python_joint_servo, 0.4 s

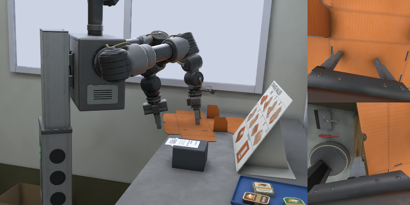R joints 101 -22 -113 106 -71 -6 145, 371 77 1, 23 -4 -97, 92 -30 23, 0. L joints 98 13 -114 87 -61 2 136, 587 101 16, 15 -8 -99, -48 -88 0, 97. Torso joints 689. Base. Camera -254 -1545 500, 34 92 -22, 94 -33 4
right.servo_j([1.768, -0.383, -1.973, 1.848, -1.232, -0.112, 2.524])
right.gripper.move(0.000)
left.servo_j([1.715, 0.230, -1.992, 1.520, -1.071, 0.039, 2.371])
left.gripper.move(0.097)
torso.move(0.689)
base.move(0.000, 0.000, 0.000)

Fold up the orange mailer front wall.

right.servo_j([1.759, -0.376, -1.983, 1.787, -1.228, -0.095, 2.496])
left.servo_j([1.697, 0.216, -2.014, 1.501, -1.071, 0.019, 2.364])
left.gripper.move(0.096)
torso.move(0.688)
